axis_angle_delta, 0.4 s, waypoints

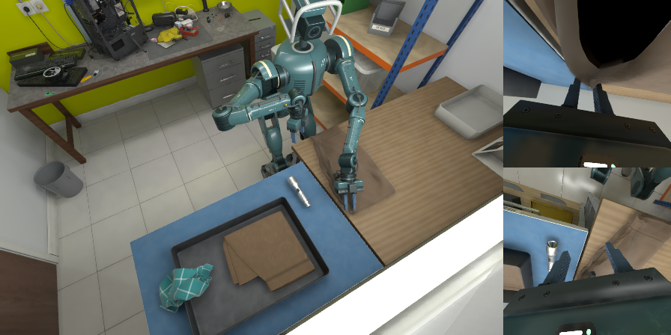R 338 -190 180, 14 8 -99, -51 86 0, 66. L 700 -129 28, 72 -27 -64, 35 94 -1, 24. Base. Camera 903 -668 1021, -50 21 -84, 44 90 -4

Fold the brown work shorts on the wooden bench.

right position: 0.0 0.0 -0.1; rotation: -0.86 0.32 0.41 0.3
left position: -0.7 0.1 3.8; rotation: -0.24 -0.84 -0.49 0.2; gripper: 4.2
base: 0.0 -0.1 0.0
